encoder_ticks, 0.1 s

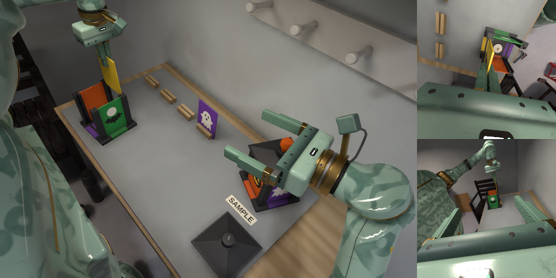R joints 53 36 -17 106 -81 93 -70, 435 -113 353, -19 98 -10, 98 19 -3, 110. L joints 127 80 -104 116 -123 125 -91, 396 398 239, 0 0 -100, -99 -11 0, 2. Torso joints 299. Base. Camera 162 -286 695, 46 47 -76, 76 -65 6
2647,2455,1849,3259,1122,3110,1246,110,3495,2953,861,3366,649,3467,1016,2,299,0,0,2048

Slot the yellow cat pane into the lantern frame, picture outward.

2647,2455,1849,3259,1122,3110,1247,110,3491,2955,861,3369,650,3461,1020,0,299,0,0,2048
